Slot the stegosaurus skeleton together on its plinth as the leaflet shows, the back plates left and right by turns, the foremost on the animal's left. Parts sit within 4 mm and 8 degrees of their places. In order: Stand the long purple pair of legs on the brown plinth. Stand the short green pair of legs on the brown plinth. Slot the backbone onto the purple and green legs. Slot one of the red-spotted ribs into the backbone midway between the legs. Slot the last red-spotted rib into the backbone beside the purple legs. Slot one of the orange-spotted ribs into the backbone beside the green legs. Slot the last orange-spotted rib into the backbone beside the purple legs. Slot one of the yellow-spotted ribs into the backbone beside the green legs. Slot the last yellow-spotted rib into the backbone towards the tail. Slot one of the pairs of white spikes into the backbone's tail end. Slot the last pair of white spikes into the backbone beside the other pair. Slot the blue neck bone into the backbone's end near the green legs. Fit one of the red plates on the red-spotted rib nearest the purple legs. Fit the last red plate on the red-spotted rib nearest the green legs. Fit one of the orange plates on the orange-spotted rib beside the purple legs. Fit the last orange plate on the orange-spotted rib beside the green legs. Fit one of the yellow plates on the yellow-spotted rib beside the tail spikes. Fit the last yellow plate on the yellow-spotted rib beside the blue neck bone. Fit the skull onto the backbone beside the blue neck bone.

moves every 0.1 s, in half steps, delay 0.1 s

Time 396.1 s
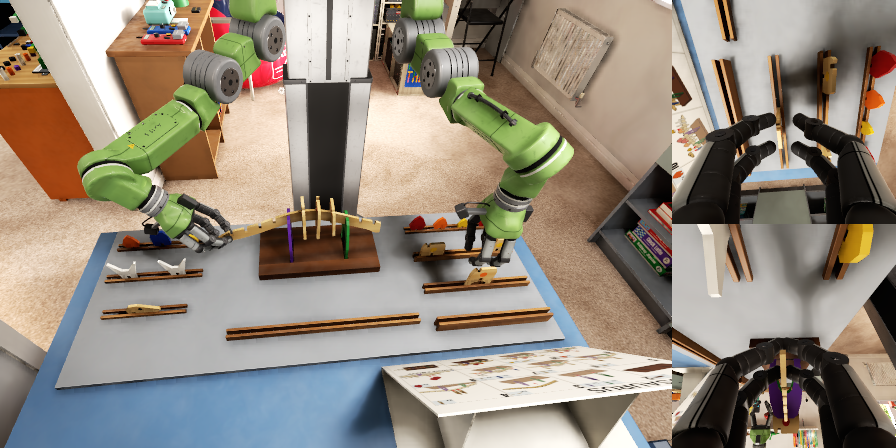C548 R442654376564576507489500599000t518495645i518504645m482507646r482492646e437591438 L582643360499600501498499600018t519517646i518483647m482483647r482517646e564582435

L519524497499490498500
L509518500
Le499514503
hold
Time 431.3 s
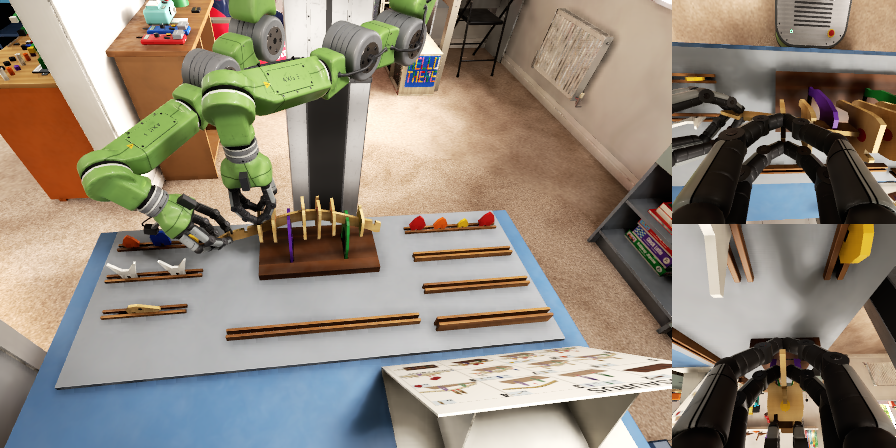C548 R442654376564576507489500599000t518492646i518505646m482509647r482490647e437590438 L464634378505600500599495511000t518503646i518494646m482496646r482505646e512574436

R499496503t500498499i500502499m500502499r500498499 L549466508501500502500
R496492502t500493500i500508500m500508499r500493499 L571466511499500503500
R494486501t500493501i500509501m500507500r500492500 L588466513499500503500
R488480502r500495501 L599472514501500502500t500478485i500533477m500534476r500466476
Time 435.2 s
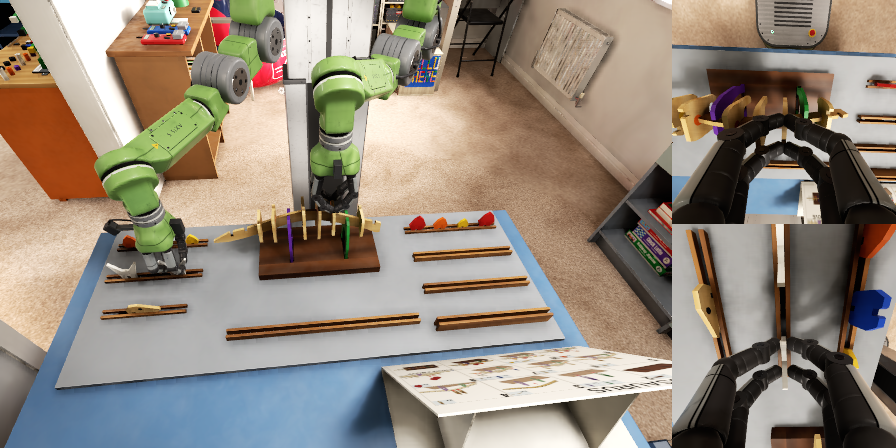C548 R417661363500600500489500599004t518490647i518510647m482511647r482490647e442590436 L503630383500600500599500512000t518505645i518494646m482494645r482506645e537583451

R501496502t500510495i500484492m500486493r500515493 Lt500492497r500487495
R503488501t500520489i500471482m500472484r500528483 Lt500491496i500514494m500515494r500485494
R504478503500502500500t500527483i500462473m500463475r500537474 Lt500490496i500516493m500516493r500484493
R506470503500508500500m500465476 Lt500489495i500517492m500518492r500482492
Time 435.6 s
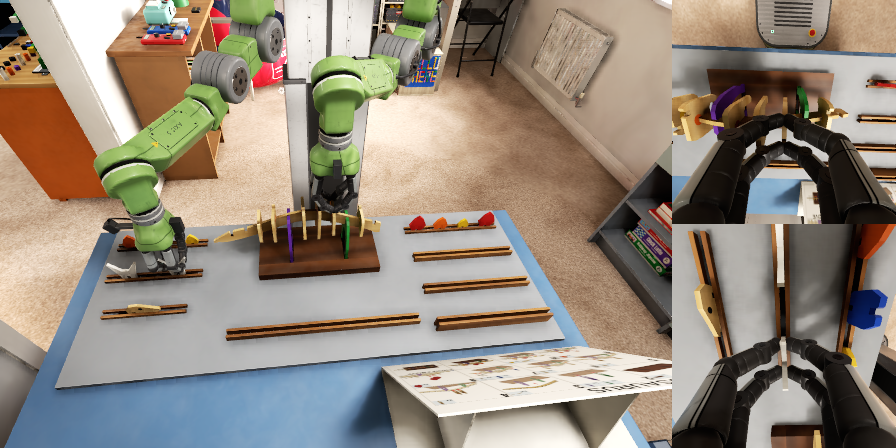C548 R417660363500600500489500599000t518492646i518508646m482509646r482493646e442590436 L503630382500600500599500512000t518505646i518494646m482495646r482506646e537583450

R512468505500514500500 Lt500488495i500518491m500519491r500481491
R518466509500522500500t500525485r500535476 Lt500487494i500520490m500520490r500479490
R523466510500530500500m500466477 Lt500486493i500521489m500522488r500478489
R526466511500536500500 Lt500485492i500522488m500523487r500477488
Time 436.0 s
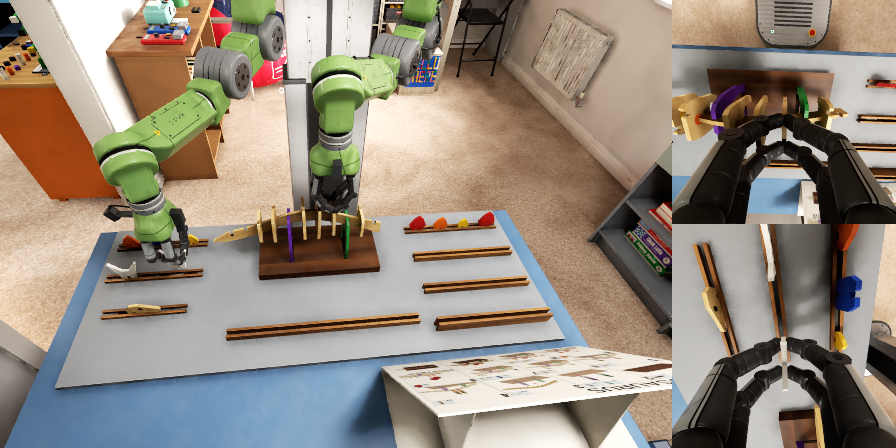C548 R419654364500600499501501600000t518492646i518508646m482508645r482493646e443588438 L503630382500600500599500512000t518504646i518494646m482495646r482505646e537583450

R529466512500540500500 Lt500484492i500524487m500525486r500476487
R529466512500540500500 Lt500483491i500525486m500526485r500474485
R529466512502540499500 Li500526485m500527484r500473485
R529466512502540499500 Lt500482490i500527484m500528483r500472484
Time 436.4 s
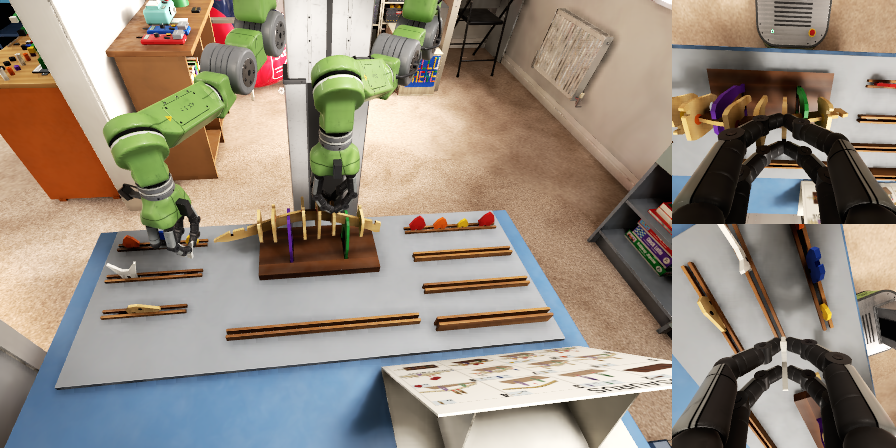C548 R425647367499600499529501596000t518492646i518508646m482508645r482493646e446587441 L503630382500600500599500512000t518504646i518494646m482495646r482505646e537583450

R529468512500538500500 Li500528484m500529483r500471483
R528468515500538500500 Lt500481489i500529483m500530482r500470482
R530468514499538498500 Lt500480488i500530481m500531480r500469480
R529470512502540499500 Lt500479487i500531480m500532479r500468479
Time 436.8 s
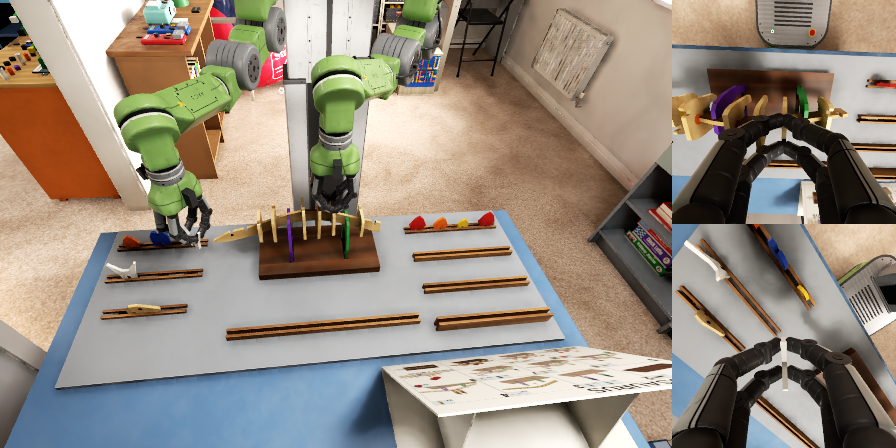C548 R431640369499600499555501584000t518492646i518508646m482508645r482493646e448586444 L503629382500600500599500512000t518504646i518494646m482495646r482505646e537583450

R529472512502540499500 Lt500478487i500532479m500533478r500467478
R529474512500540500500 Li500533478m500534477r500466477
R529476512500538500500 Lt500477486i500534477m500535476r500465476
R529478512499538498500 Lt500476485i500535476m500536475r500464475
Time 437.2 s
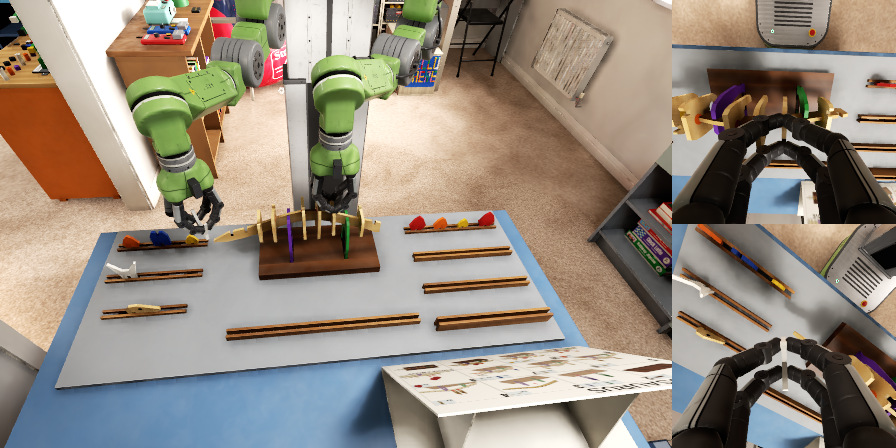C548 R436635371499600499576501565000t518492646i518508646m482508645r482493646e450586446 L503629382500600500599500512000t518503645i518494646m482495646r482505646e537583450

R529482512499540498500 Li500536475m500537474r500463474
R528488515502540499500 Lt500475484i500537474m500538473r500462473
R529492512502538499500
R529498512500538500500
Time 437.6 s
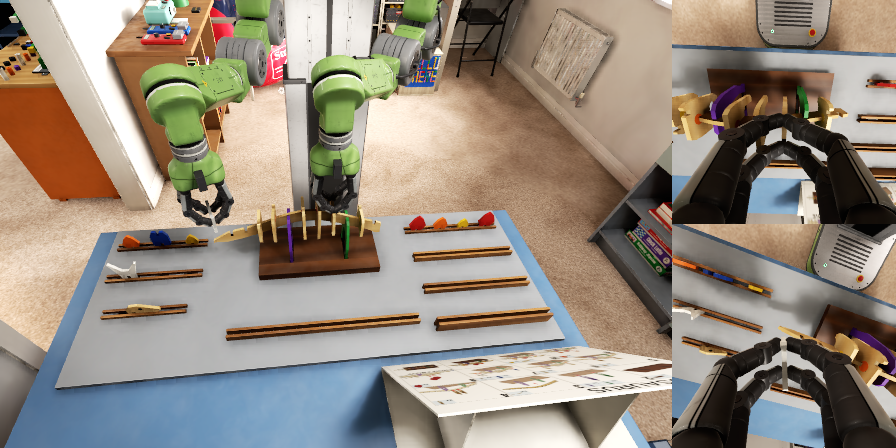C548 R442631374500600499591501541000t518492646i518508646m482508645r482493646e452586449 L503629382500600500599500512000t518503645i518494646m482495646r482505646e537583450

R527504513500536500500 Lm500538472
R522510511500532500500
R518516509501524497500
R513520507501516497500
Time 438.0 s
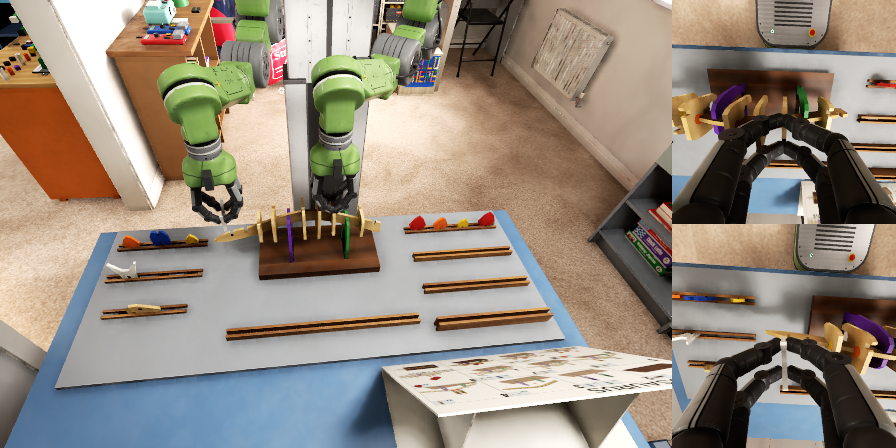C548 R447633376499600499599501517000t518492646i518508646m482508645r482493646e453589451 L503629382500600500599500512000t518503645i518494646m482495646r482505646e537583450

R506518503500508500500
R504512503
hold
hold
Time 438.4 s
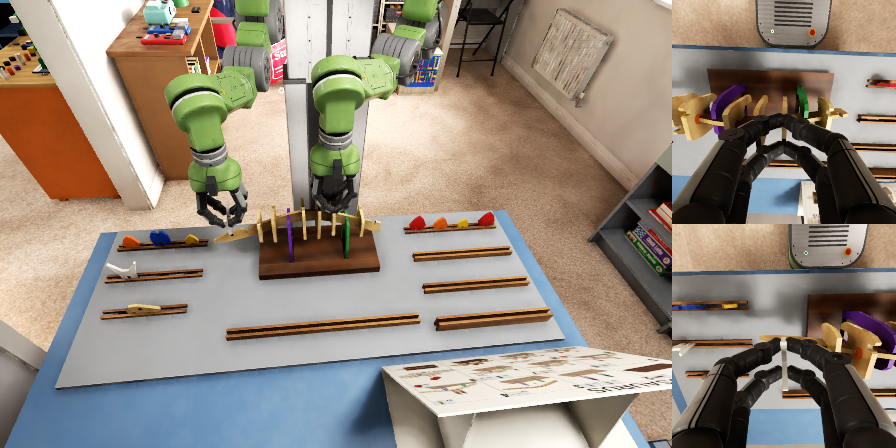C548 R448636376500600499599500512000t518492646i518508646m482508645r482493646e453592452 L503629382500600500599500512000t518503645i518494646m482495646r482505646e537583450

hold
hold
hold
hold
hold
hold
R500500500
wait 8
R501500502499504498500
R500502504500506496500
hold
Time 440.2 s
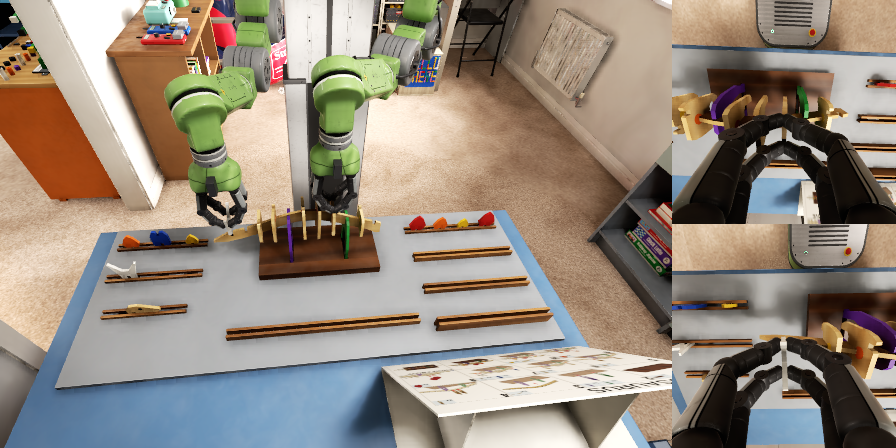C548 R448636376500600499599500511000t518492646i518508646m482508645r482493646e453592451 L503630382500600500599500512000t518503645i518494646m482495646r482505646e537583450

R499504503
R501508502
R501512502
R503516501
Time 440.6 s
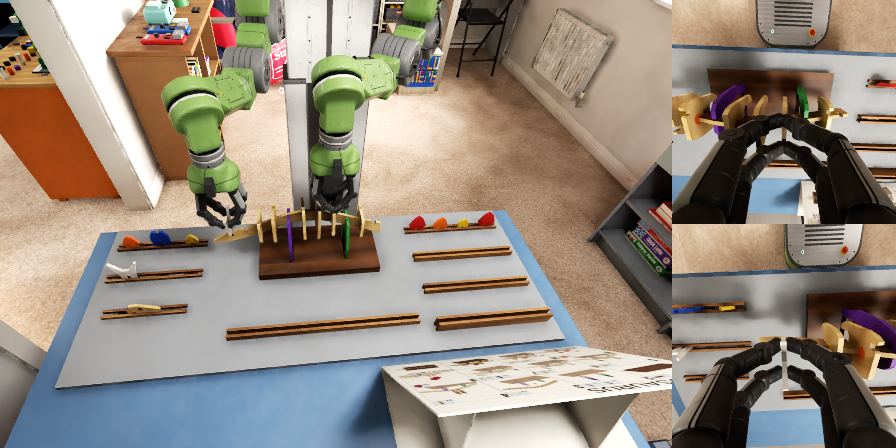C548 R448637377502600499600498510000t518492646i518508646m482508645r482493646e453593452 L503630382500600500599500512000t518503645i518494646m482495646r482505646e537583450

R503516501
R501514502
R501512502
R501510502
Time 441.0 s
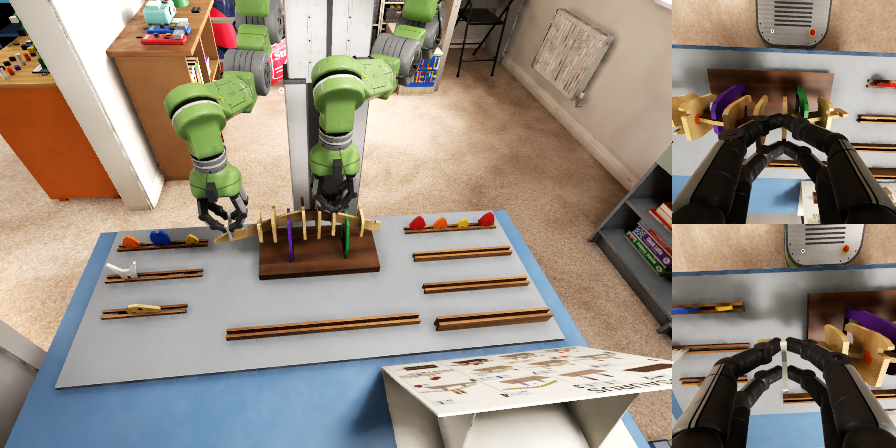C548 R448640377502600499600498510000t518492646i518508646m482508645r482493646e453594452 L503630382500600500599500512000t518503645i518494646m482495646r482505646e537583450

R501510502
R501512502
R501518502
R501518502
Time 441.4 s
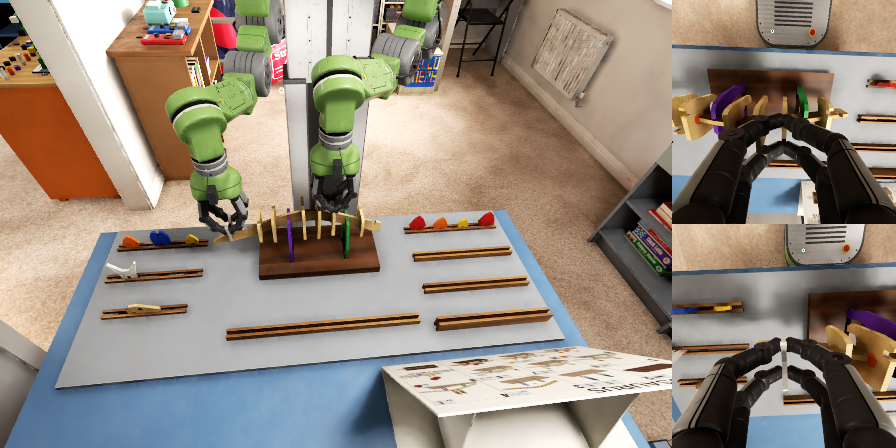C548 R448642377502600499600498509000t518492646i518508646m482508645r482493646e453595452 L503629383500600500599500512000t518503645i518494646m482495646r482505646e537583450

R501516502
R501512502
hold
hold
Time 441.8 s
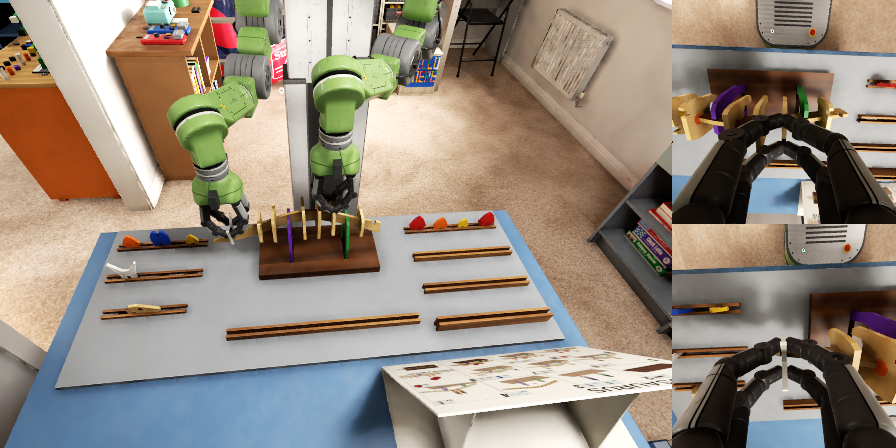C548 R448645376502600499600498510000t518492646i518508646m482508645r482493646e453597452 L503629382500600500599500512000t518503645i518494646m482495646r482505646e537583450

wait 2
R501502502t500513494i500480490m500481491r500519490
R501500502t500499500i500499500m500499500r500501500
Ri500501500m500501500r500499500
R501500502t500499500i500501500m500501500r500499500
Rt500499499i500502499m500501499r500499499
R499496503t500498499i500502499m500502499r500498499
R498484501t500497500i500503500m500503500r500497500
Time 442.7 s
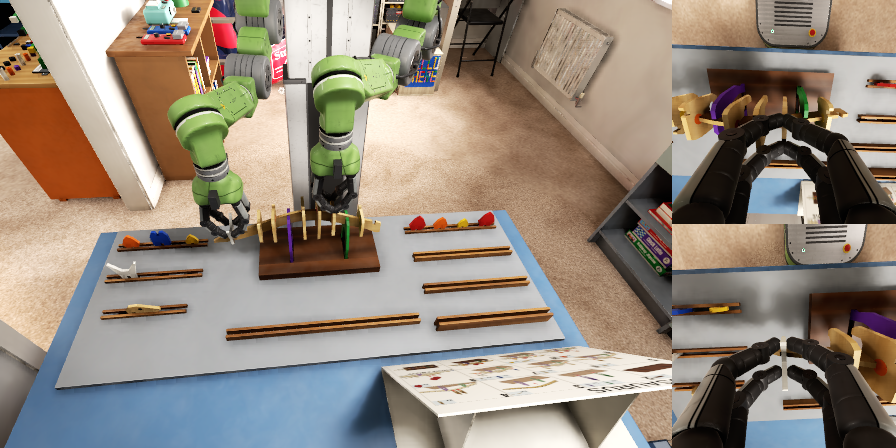C548 R448645377502600499600498510004t518490646i518510647m482511646r482490646e453596452 L503630382500600500599500512000t518503645i518494646m482495646r482505646e537583450

R496470500500496500500t500498500i500502500r500498500 L502506504
R490464498500490500500
R483462498498486501500t500498500i500504500m500502500r500496500
R472466494499478503500t500497500m500503500e494484488
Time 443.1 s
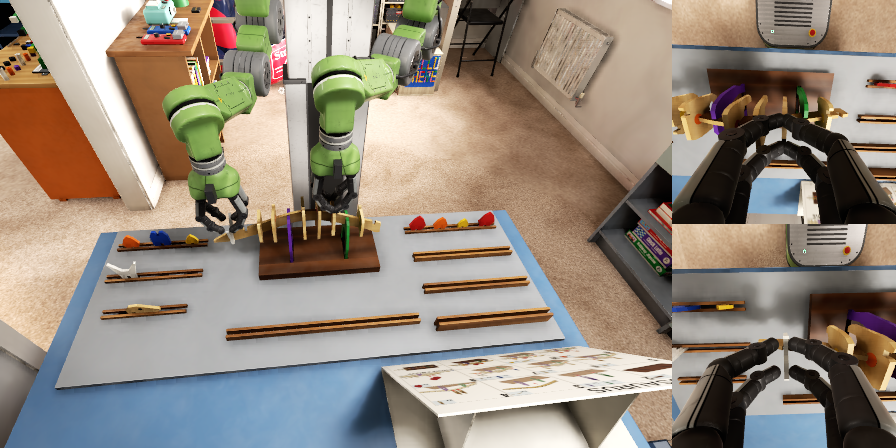C548 R447640376502600499599498513009t518487646i518513646m482513646r482488646e453594452 L503630382500600500599500512000t518503645i518494646m482495646r482505646e537583450

R464472492501472502500t500497501m500503501r500496501e489490479
R458480488501466502500e488490477
R455486487500464500500e486492478
R454492490500462500500t500499500m500501500e485494481
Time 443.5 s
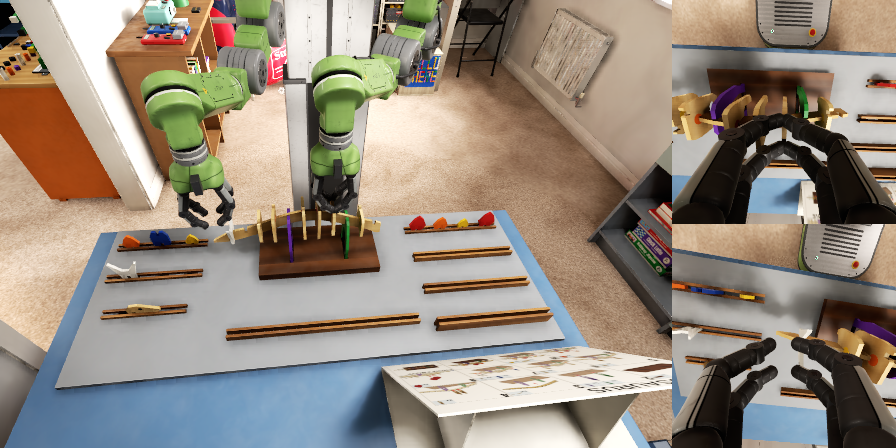C548 R440634374501600499595499531016t518484646i518516646m482516646r482484646e451591448 L504630382500600500599500512000t518503645i518494646m482495646r482505646e537583450

R454496490498462501500i500501500
R453498488499462503500
R453502488499464503500
R453506488499464503500
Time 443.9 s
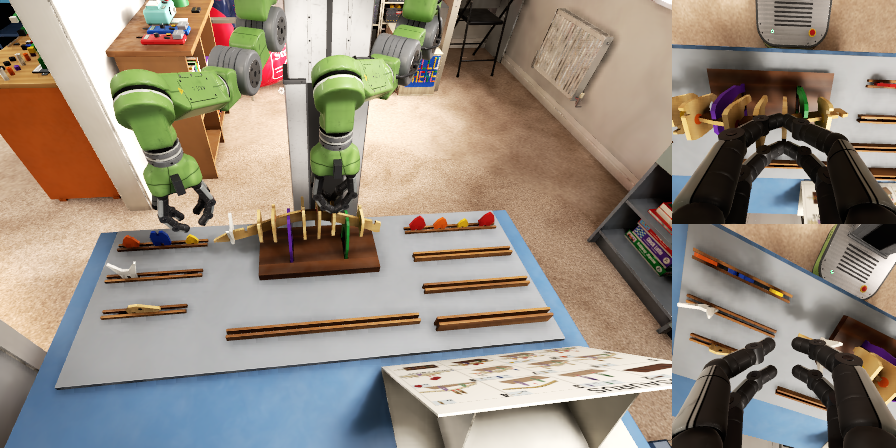C548 R430633372501600500583499556017t518483646i518517646m482517646r482484647e448589444 L503630382500600500599500512000t518503645i518494646m482495646r482505646e537583450

R456510489498464501500
R456510489498462501500
R456512489498462501500
R453514488501462502500
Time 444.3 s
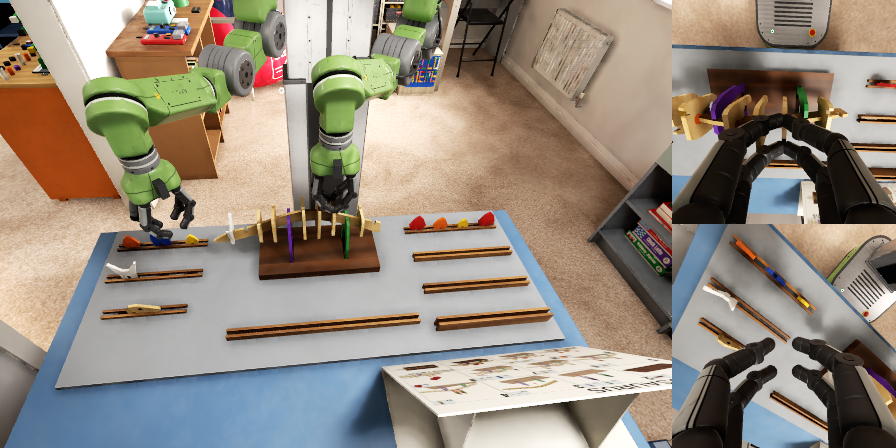C548 R420635369501600499566500575018t518483646i518517646m482517646r482484647e444588441 L503630382500600500599500512000t518503645i518494646m482495646r482505646e537583450

R453514488501464502500
R453516488498464501500
R454516490498464501500
R456516489498462501500
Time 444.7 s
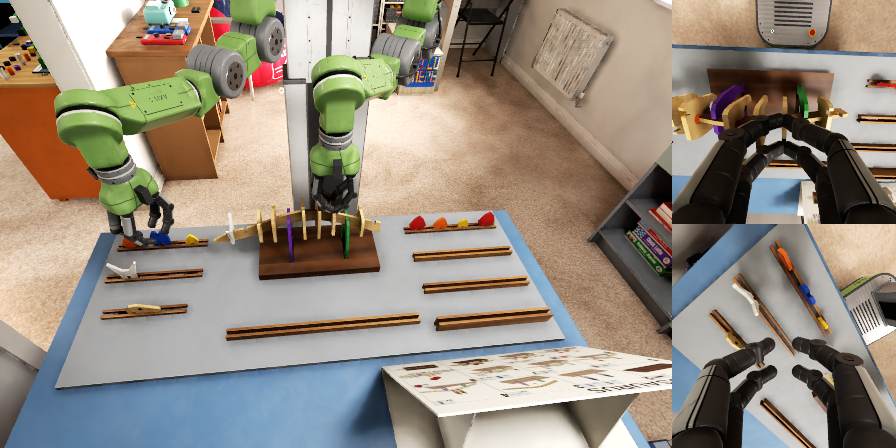C548 R410639366501600500543499590018t518483646i518517646m482517646r482484647e440587436 L503630382500600500599500512000t518503645i518494646m482495646r482505646e537583450

R456518489499462503500
R455520487499464503500
R453520488499464503500
R456520489498464501500
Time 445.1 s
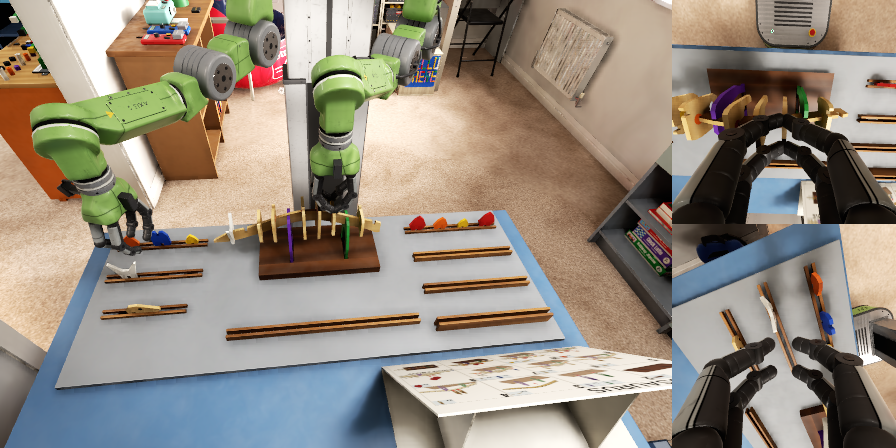C548 R401643363501600500518499598018t518483646i518517646m482517646r482484647e435586432 L503630382500600500599500512000t518503645i518494646m482495646r482505646e537583450

R461522491498468501500
R469524493498474501500
R478524496498482501500
R487522497498490501500
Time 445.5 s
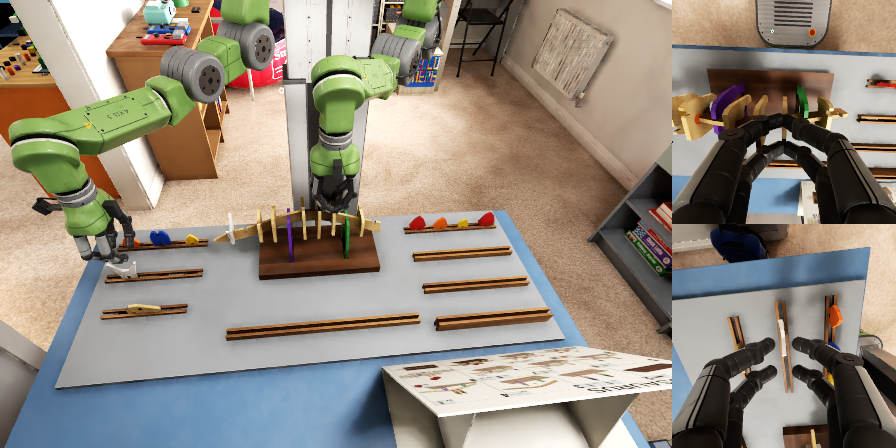C548 R392648361500600500494500600018t518483646i518517646m482517646r482484647e430585428 L503630382500600500599500512000t518503645i518494646m482495646r482505646e537583450

R496516500498494501500
R501508502
R501502502
hold
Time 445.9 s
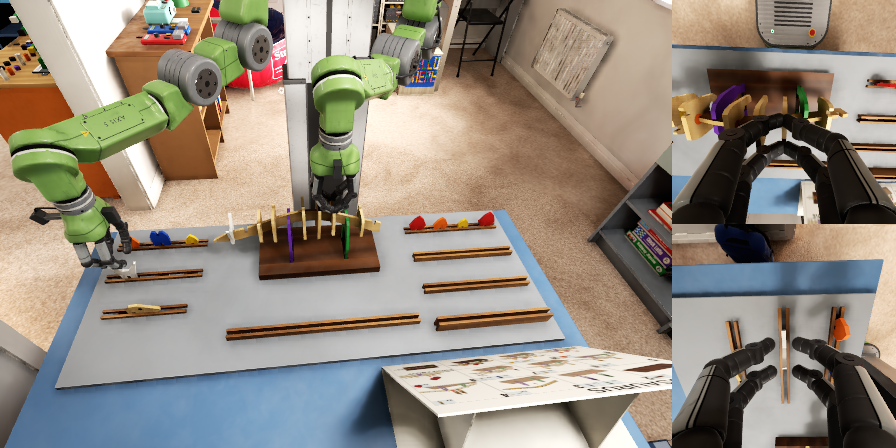C548 R390652360500600499489501599018t518483646i518517646m482517646r482484647e429586428 L503630382500600500599500512000t518503645i518494646m482495646r482505646e537583450

hold
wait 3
R505510502501500502500
R505522502
R505532502503500501500
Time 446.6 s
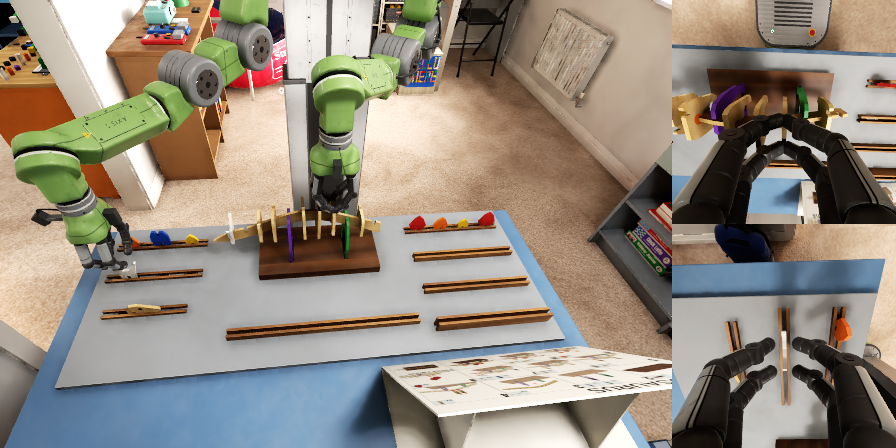C548 R391653360500600500489500599018t518483646i518517646m482517646r482484647e429587427 L503630382500600500599500512000t518503645i518494646m482495646r482505646e537583450

R503534501t500502500i500498500m500498500r500503500
R501528502t500504500i500496500m500495500r500505500
R501518502r500505500
R501508502t500504500i500496500m500495500r500506500
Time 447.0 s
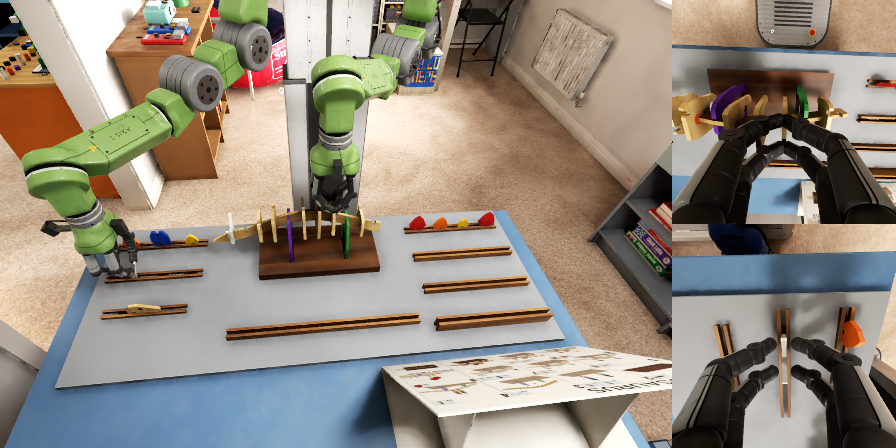C548 R391660360500600501489499599013t518486646i518515646m482514647r482486647e429589427 L503630382500600500599500512000t518503645i518494646m482495646r482505646e537583450

Rt500504500i500496500m500495500r500506500
Rt500504500i500496500m500495500r500506500
Rt500504500i500496500m500495500r500506499
Rt500504500i500496500m500500499r500501499
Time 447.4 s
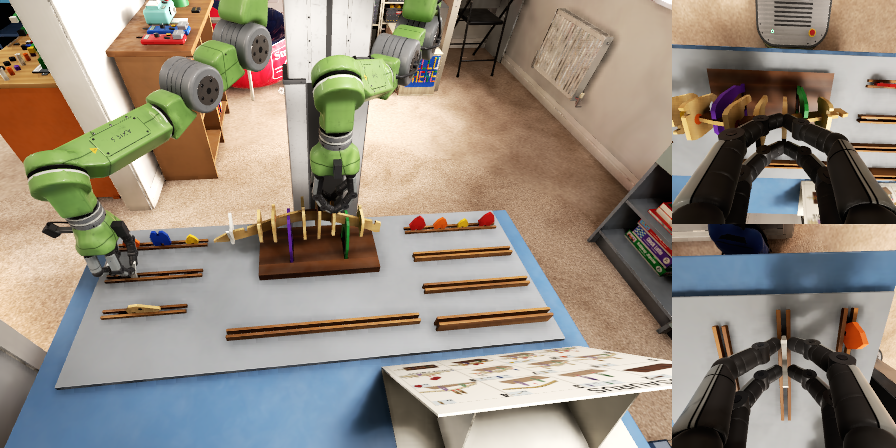C548 R391660360500600501489499599005t518490646i518511646m482511647r482491648e429590427 L503630382500600500599500512000t518503645i518494646m482495646r482505646e537583450

R502496504t500504498i500493497m500492496r500509496
R504488503t500514493i500479489m500476488r500524487
R504480503500502500500t500522486i500466478m500464478r500536477
R510472502500506500500t500525484i500464475m500462474r500538473
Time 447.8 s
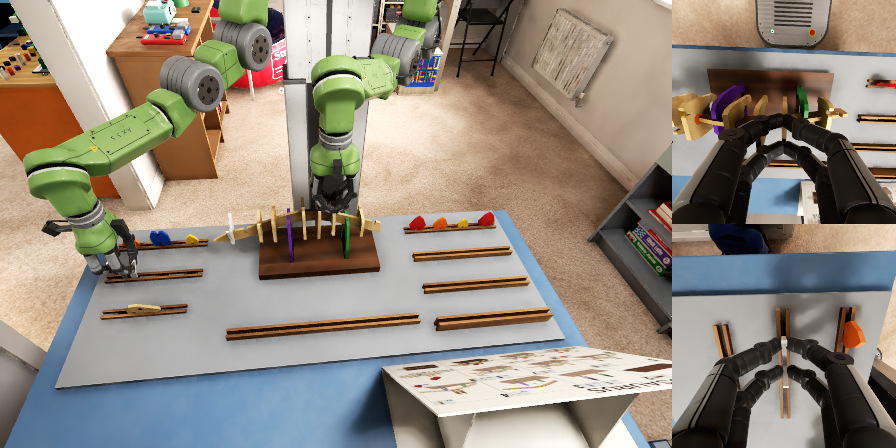C548 R391659360500600501489499599001t518492646i518509646m482509646r482493647e429589427 L503630382500600500599500512000t518503645i518494646m482495646r482505646e537583450

R516468505500512500500t500524485i500465476
R529464508499520498500
R540466511499526498500
R548466514501532497500
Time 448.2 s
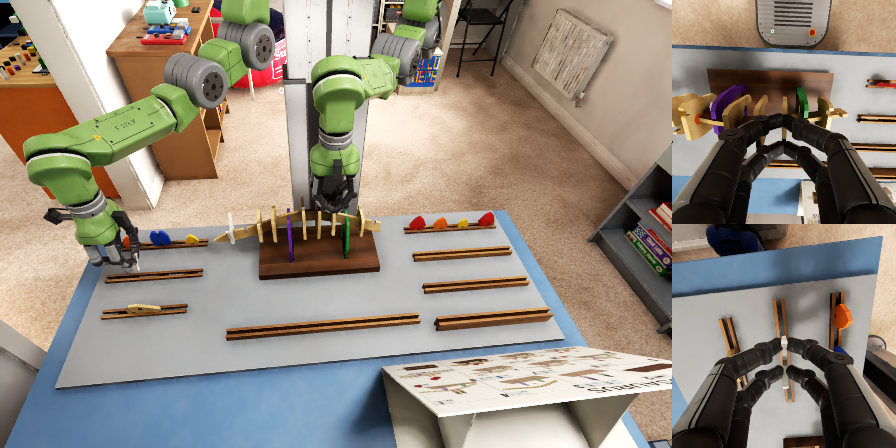C548 R396652362500600500502500600000t518493645i518508645m482509646r482493646e432589430 L503630382500600500599500512000t518503645i518494646m482495646r482505646e537583450

R553464515501536497500
R556464516501536497500
R556464516503536496500
R556464516503538496500e522488516 Le500506500
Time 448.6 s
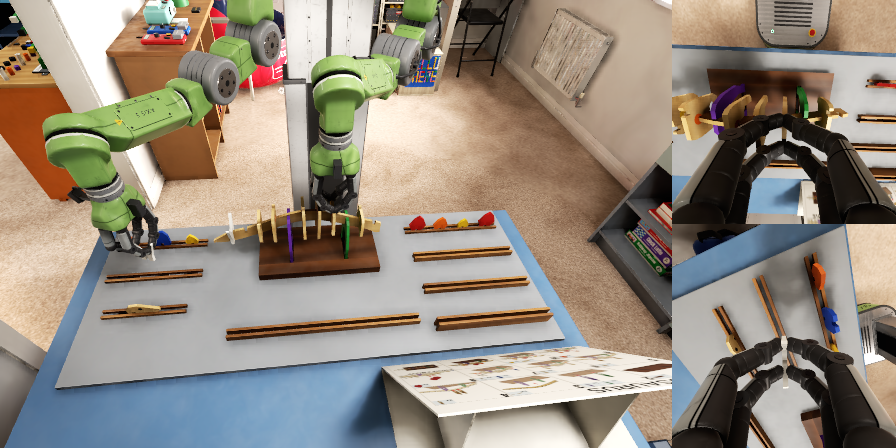C548 R406646364502600500524500597000t518493645i518508645m482509646r482493646e436589434 L503630382500600500599500512000t518503645i518494646m482495646r482505646e537583450

R555462514503538496500
R555464514503538496500
R555464514503538496500
R556464516503538496500
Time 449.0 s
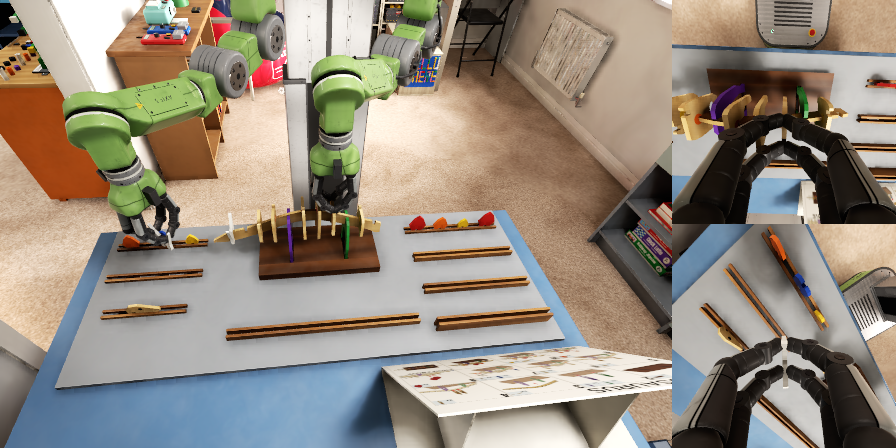C548 R417638367504600500550498587000t518493645i518508645m482509646r482493646e441587438 L503630382500600500599500512000t518503645i518494646m482495646r482505646e537583450

R557466515503538496500
R555468514503536496500
R555470514503536496500e517504511
R556472516504538498500e517504511
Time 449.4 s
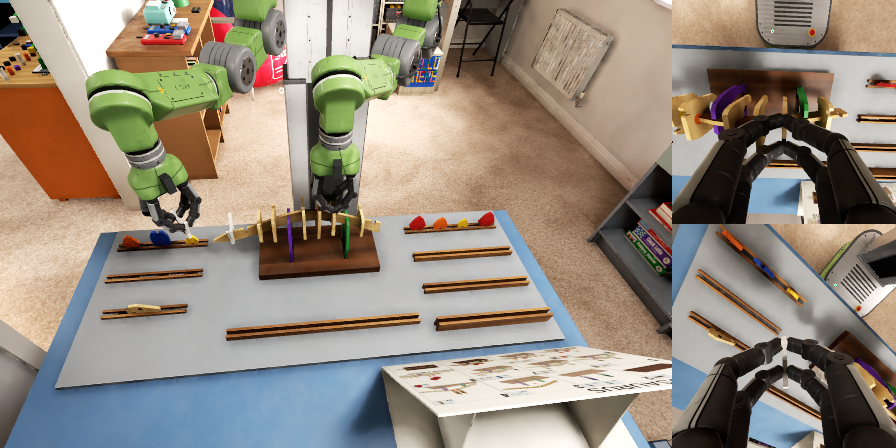C548 R428631370506600500571496570000t518493645i518508645m482509646r482493646e445587441 L503630382500600500599500512000t518503645i518494646m482495646r482505646e537583450

R556476516504538498500e516502514
R555480514503538496500e515498512
R555486514504536495500e515502512
R556494516504536495500
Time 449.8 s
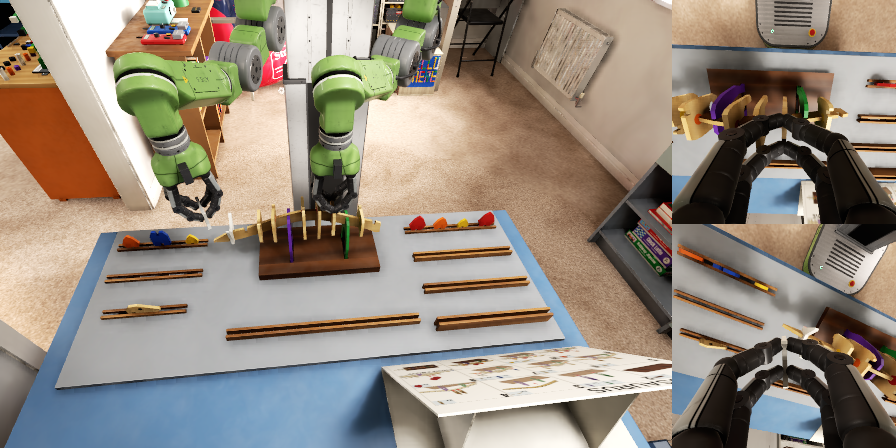C548 R439627373507600500588494548000t518493645i518508645m482509646r482493646e449587445 L503630382500600500599500512000t518503645i518494646m482495646r482505646e537584450

R555498514504536498500
R552506514504536498500
R548514514504532498500
R538522512503526496500
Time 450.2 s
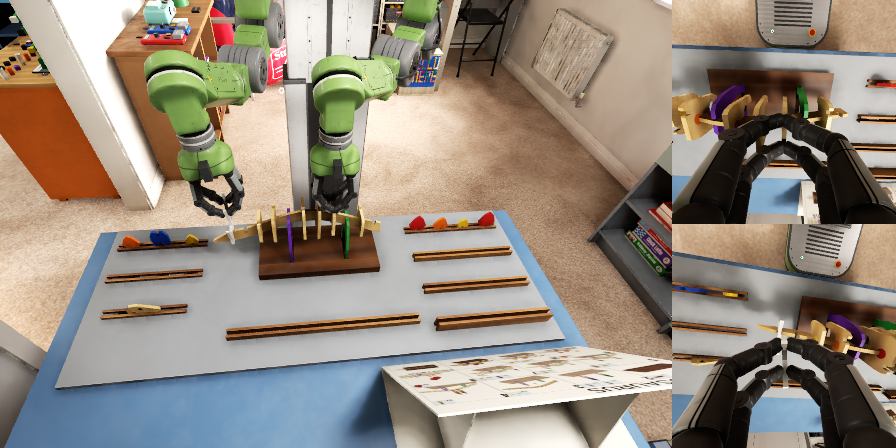C548 R450627376509600501597492524000t518493645i518508645m482509646r482493646e452590447 L503630382500600500599500512000t518503645i518494646m482495646r482505646e537584450

R528526510503520496500e506518511
R517524507502512499500e504510507
R509518504e503506505
R503510501
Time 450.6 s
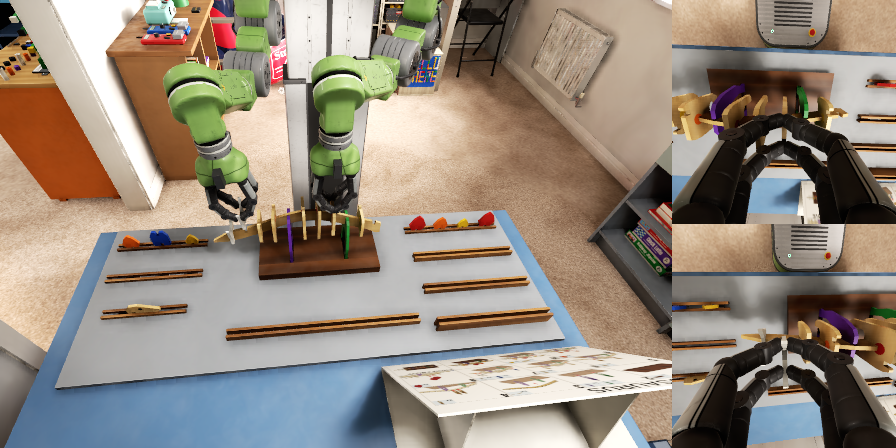C548 R455632377510600501599490511000t518493645i518508645m482509646r482493646e453594450 L503630382500600500599500512000t518503645i518494646m482495646r482505646e537584450

R503504501499500498500
hold
hold
R501498502500500500500
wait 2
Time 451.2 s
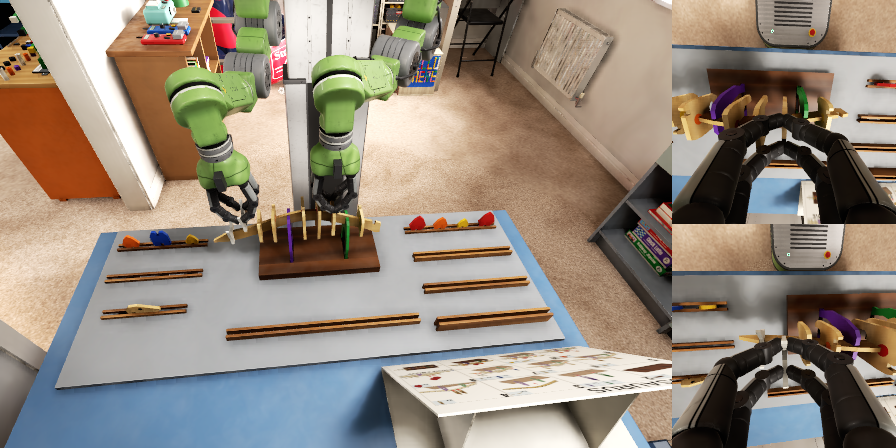C548 R455633377510599501599490511000t518493645i518508645m482509646r482493646e453595450 L504630382500600500599500512000t518503645i518494646m482495646r482505646e537584450

R498500501499500498500
R498500501501500497500
R499502503501500497500
R501502502
R501508502e498500501
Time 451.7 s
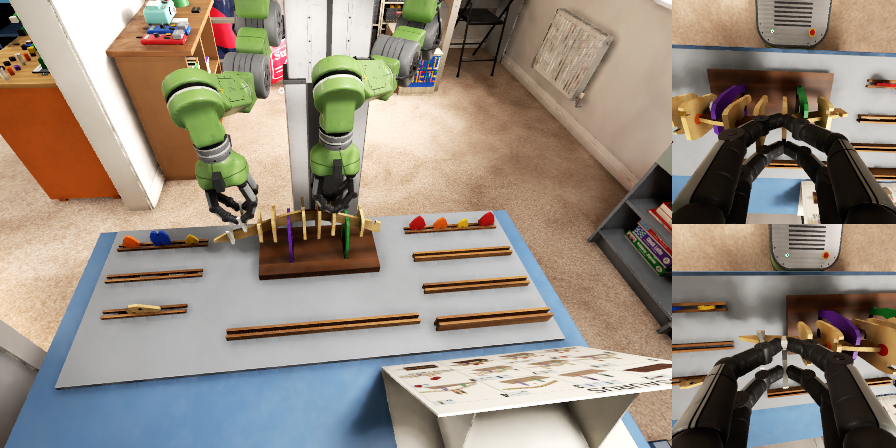C548 R455634377512599501599488511000t518493645i518508645m482509646r482493646e453595450 L503630382500600500599500512000t518503645i518494646m482495646r482505646e537584450

R501512502e499500503
R501514502e500502504
R501514502
R501514502
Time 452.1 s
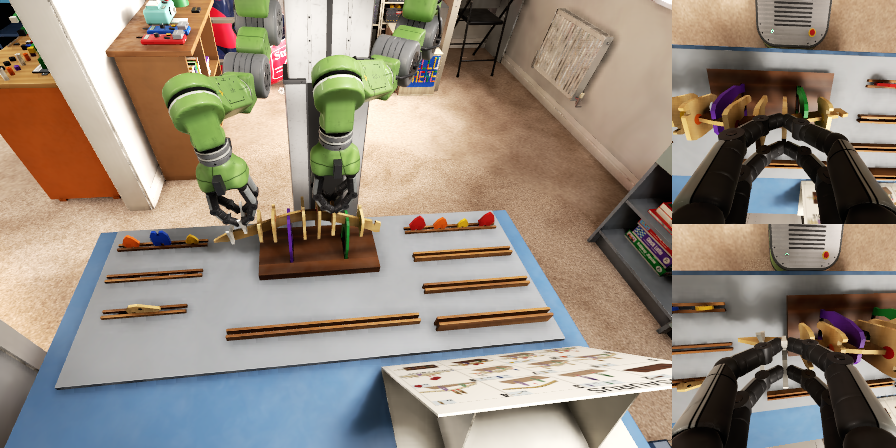C548 R455636377512599501599488511000t518493645i518508645m482509646r482493646e453595450 L504629383500600500599500512000t518503645i518494646m482495646r482505646e537583450

R501512502
R501510502
R501510502
R501510502
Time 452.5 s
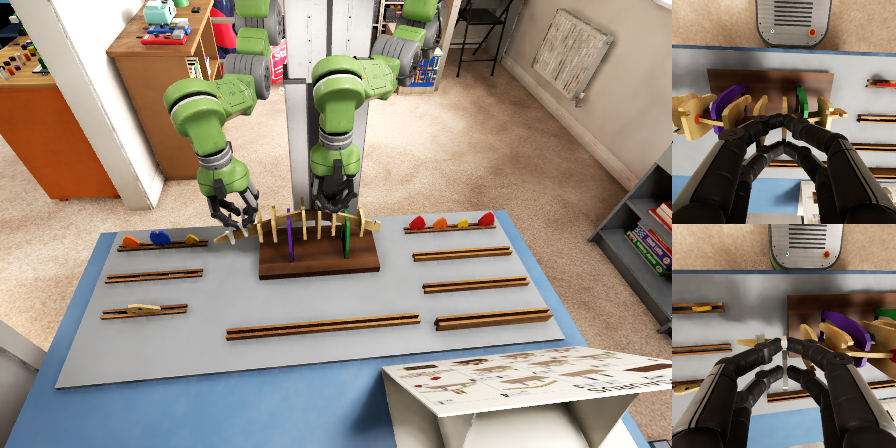C548 R455638377512599501599488511000t518493645i518508645m482509646r482493646e453596451 L504630383500600500599500512000t518503645i518494646m482495646r482505646e537584450

R501510502
hold
hold
hold
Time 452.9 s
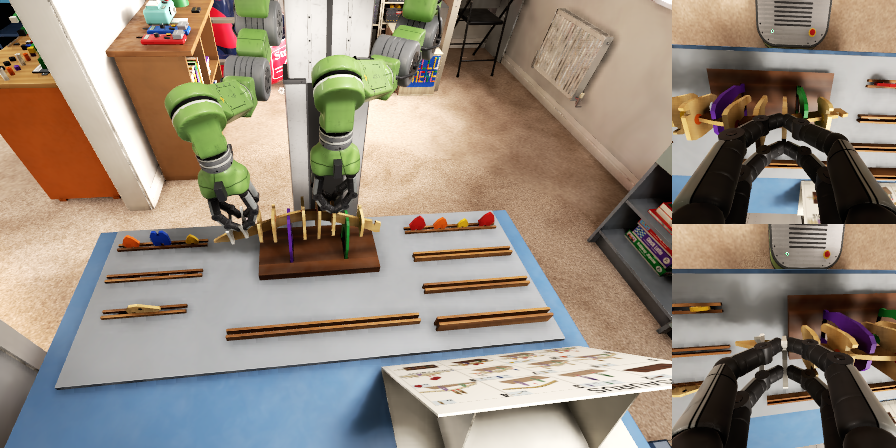C548 R455639377512599501599488511000t518493645i518508645m482509646r482493646e453597451 L504630383500600500599500512000t518503645i518494646m482495646r482505646e537584450

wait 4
R501500502t500512494i500480490m500479490r500521489
R501498502t500501500i500499500m500499500r500501500
Rt500499500i500501500m500501500r500499500
R501498502t500499500i500501500m500501500r500499500
R501496502t500498499i500501499m500501499r500499499
R503492501t500498499i500502499m500502499r500498499
R503484501499500503500
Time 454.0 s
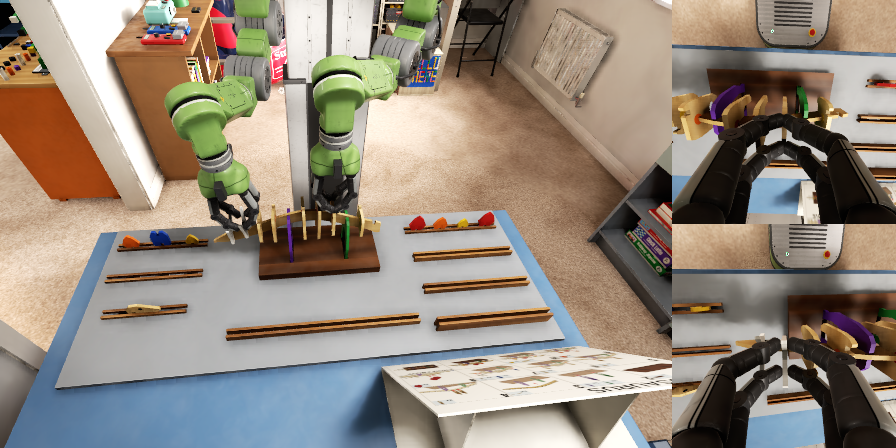C548 R455639377512599501599488511005t518490646i518511646m482511647r482491647e453597451 L504630382500600500599500512000t518503645i518494646m482495646r482505646e537583450

R503476501499500507500t500500501i500499501m500498500r500503500
R501476502498500510500t500502501
R501482502499500507500m500497501r500504500
R501490502500500504500t500503501i500496501m500496501r500505500
